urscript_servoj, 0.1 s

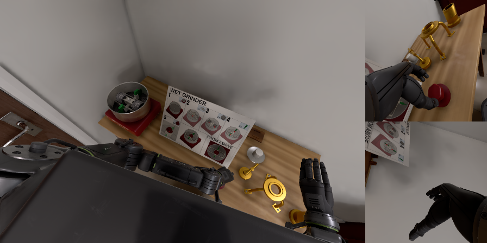R joints -55 14 18 136 -2 6 -25, 328 -330 304, 79 -46 -40, 61 60 51, 81, tips 13 -10 103, 18 89 104, 3 90 105, -11 90 102, -24 88 86. L joints 26 13 -92 94 -3 -54 51, 280 -116 64, 0 0 -100, -66 75 0, 52, tips 13 -7 105, 20 -71 105, 5 -71 105, -8 -34 55, -18 -32 50. Torso joints 887. Base. Head 19 59. Camera 115 20 781, 49 16 -86, 32 -95 0
servoj([-0.9600, 0.2367, 0.3228, 2.3735, -0.0340, 0.1067, -0.4293]) # right
rq_move(0) # right
set_thumb([0.013, -0.010, 0.103]) # right
set_index([0.018, 0.089, 0.104]) # right
set_middle([0.003, 0.090, 0.105]) # right
set_ring([-0.011, 0.090, 0.102]) # right
set_little([-0.024, 0.088, 0.086]) # right
servoj([0.4507, 0.2189, -1.6089, 1.6361, -0.0460, -0.9491, 0.8858]) # left
rq_move(91) # left
set_thumb([0.013, -0.007, 0.105]) # left
set_index([0.020, -0.071, 0.105]) # left
set_middle([0.005, -0.071, 0.105]) # left
set_ring([-0.008, -0.034, 0.055]) # left
set_little([-0.018, -0.032, 0.050]) # left
set_torso([0.887])
set_base([0.000, 0.000, 0.0000])
set_head([0.3235, 1.0285])

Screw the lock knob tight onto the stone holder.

servoj([0.4471, 0.2179, -1.6099, 1.6193, -0.0511, -0.9335, 0.8884]) # left
set_thumb([0.013, -0.007, 0.104]) # left
set_index([0.020, -0.071, 0.106]) # left
set_ring([-0.008, -0.034, 0.054]) # left
set_base([0.000, 0.000, 0.0006])
set_head([0.3245, 1.0263])
